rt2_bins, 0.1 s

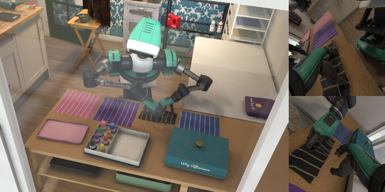R 575 -1 875, 1 0 -100, 29 96 1, 49, tips 15 15 124, 23 78 125, 6 79 126, -10 40 66, -22 39 60. L 481 109 817, 0 2 -100, 29 96 2, 96, tips 15 10 124, 23 -99 126, 6 -103 126, -10 -41 66, -21 -40 59. Base. Camera 1880 -330 1993, -79 17 -59, 16 99 7

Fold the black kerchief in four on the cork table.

0 128 128 128 128 128 128 126 128 128 128 128 128 128 128 128 128 128 128 128 128 128 128 128 128 128 128 128 128 0 128 128 128 128 128 128 128 128 128 128 128 128 128 128 128 128 128 128
